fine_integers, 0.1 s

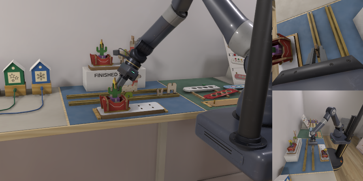R 518 345 50, 0 57 -82, 100 0 0, 16. Base. Camera -540 629 371, 90 -32 -28, -33 -94 3
51806,34457,4980,-18774,-18794,-5818,1610,0,0,0

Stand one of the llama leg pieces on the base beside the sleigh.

51796,34905,4372,-18780,-18785,-5838,1610,1,-1,2
